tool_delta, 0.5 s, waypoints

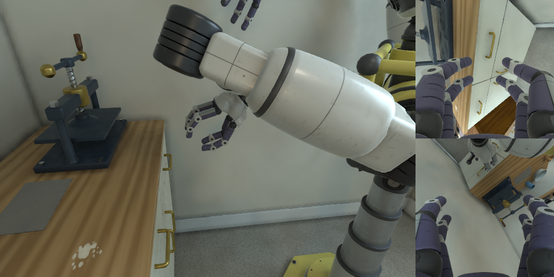R 88 -11 1030, -56 82 -8, -41 -36 -84, 202, tips 29 -117 235, 29 116 235, -29 116 235, -29 -116 235. L -47 453 892, -75 66 -2, 64 74 21, 80, tips 29 58 235, 29 -47 235, -29 -47 235, -29 47 235. Camera 1350, -1 46 89, 100 1 0

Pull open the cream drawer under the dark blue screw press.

R500500501500500500500i500500500m500500500 L533548560518496513459t500475500i500519500m500519500r500481500
